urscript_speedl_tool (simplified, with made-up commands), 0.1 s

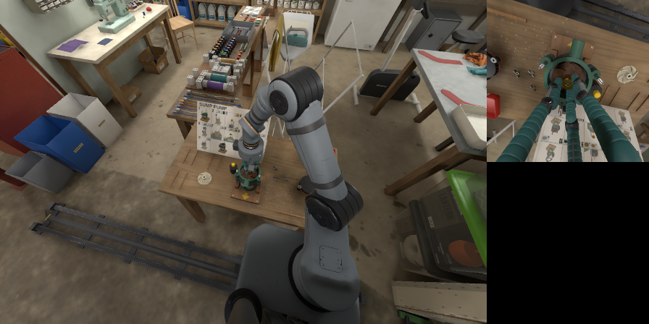R 30 730 429, 0 100 0, -74 1 -68, 24. Base. Head 15 57. Camera 915, 0 84 54, 100 0 0

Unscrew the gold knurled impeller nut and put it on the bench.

speedl(in_tool([0.000, 0.000, 0.000, 0.00, -0.01, -2.15]), a=5)
rq_move(255)
set_base([0.000, 0.000, 0.00])
set_head([0.00, 0.00])
